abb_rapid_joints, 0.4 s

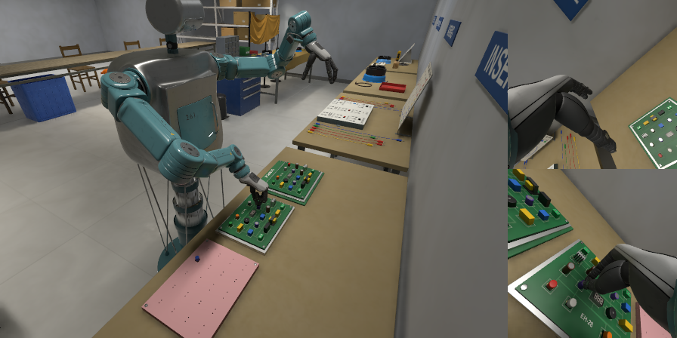R joints 71 16 -114 105 18 -77 107, 404 -17 38, 3 0 -100, 100 9 3, 0, tips 14 40 125, 17 51 126, 6 44 71. L joints 78 60 -33 109 70 -105 34, 471 350 448, 0 0 -100, -100 0 0, 96, tips 15 12 123, 21 -106 124, 4 -106 125. Torso joints 387. Base. Camera 754 -714 682, -40 75 -53, 88 48 1
T_ROB_R: MoveAbsJ [70.6,16.0,-113.6,105.0,18.2,-76.8,106.6], vmax, fine, tool0;
T_ROB_R: g_MoveTo 0.0;
T_ROB_R: Set_thumb [14.2,40.3,124.8];
T_ROB_R: Set_index [16.6,51.1,125.5];
T_ROB_R: Set_middle [6.4,43.7,70.6];
T_ROB_L: MoveAbsJ [78.1,59.8,-32.6,109.0,69.5,-104.9,33.9], vmax, fine, tool0;
T_ROB_L: g_MoveTo 96.0;
T_ROB_L: Set_thumb [15.2,12.0,123.1];
T_ROB_L: Set_index [21.2,-105.7,124.2];
T_ROB_L: Set_middle [4.1,-106.2,125.3];
Set_torso [386.6];
Set_base [0.0,0.0,0.0];

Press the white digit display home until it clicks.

T_ROB_R: MoveAbsJ [71.0,16.2,-113.1,105.8,18.7,-77.4,106.3], vmax, fine, tool0;
T_ROB_R: Set_thumb [15.3,44.1,123.8];
T_ROB_R: Set_index [17.5,47.8,124.7];
T_ROB_R: Set_middle [6.3,43.2,71.0];
